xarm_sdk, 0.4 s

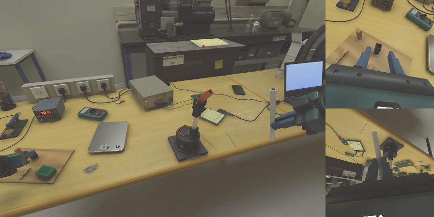R 516 -338 1034, 46 40 -80, -84 48 -25, 12. L 496 583 847, 78 28 -56, 34 -94 2, 45. Base. Head 3 34. Camera 118 5 1352, 82 4 -56, 5 -100 0
right.set_servo_cartesian([515.7, -338.3, 1033.7, -162.7, 33.5, -109.6])
right.set_gripper_position(93)
left.set_servo_cartesian([495.7, 583.3, 846.5, 178.3, -55.7, 21.6])
left.set_gripper_position(346)
base.move(0.0, 0.0, 0.0)
head.move(3.0, 34.4)

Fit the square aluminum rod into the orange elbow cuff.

right.set_servo_cartesian([530.9, -259.7, 1111.8, -160.0, 63.1, -110.5])
right.set_gripper_position(0)
left.set_servo_cartesian([494.6, 585.3, 844.4, 179.4, -55.4, 21.4])
